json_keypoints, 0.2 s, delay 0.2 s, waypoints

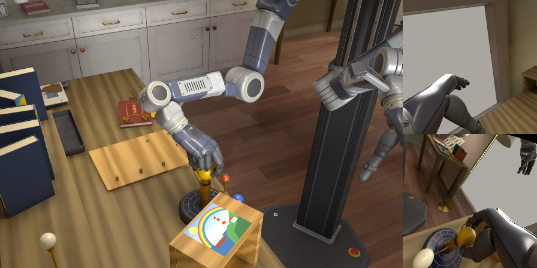R 497 -186 157, -2 13 -99, -13 98 13, 41, tips 15 17 124, 24 73 125, 6 73 125, -10 40 66, -22 39 59. L 582 243 388, 52 -5 -85, -58 -76 -31, 96, tips 15 12 123, 21 -106 124, 4 -106 125, -13 -107 122, -28 -104 102. Base. Camera 1170 270 847, -67 -47 -58, -58 82 1
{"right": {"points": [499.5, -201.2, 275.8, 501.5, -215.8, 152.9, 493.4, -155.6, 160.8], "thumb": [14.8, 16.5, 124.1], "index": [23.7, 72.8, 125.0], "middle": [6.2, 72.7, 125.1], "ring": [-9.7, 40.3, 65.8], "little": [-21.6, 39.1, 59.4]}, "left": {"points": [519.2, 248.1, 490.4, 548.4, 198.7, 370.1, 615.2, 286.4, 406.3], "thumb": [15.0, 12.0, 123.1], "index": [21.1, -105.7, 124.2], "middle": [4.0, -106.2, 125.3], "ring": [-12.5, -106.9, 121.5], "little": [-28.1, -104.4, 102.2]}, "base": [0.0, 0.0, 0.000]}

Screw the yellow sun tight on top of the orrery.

{"right": {"points": [498.8, -200.6, 275.6, 499.3, -207.2, 153.7, 496.0, -163.6, 159.3], "thumb": [16.3, 35.4, 120.6], "index": [22.7, 62.6, 123.9], "middle": [6.3, 64.2, 122.8], "ring": [-9.7, 40.4, 60.4], "little": [-20.7, 39.5, 55.9]}, "left": {"points": [520.6, 248.1, 491.2, 548.6, 198.7, 370.6, 615.2, 286.9, 405.7]}, "base": [0.5, -0.1, 0.000]}
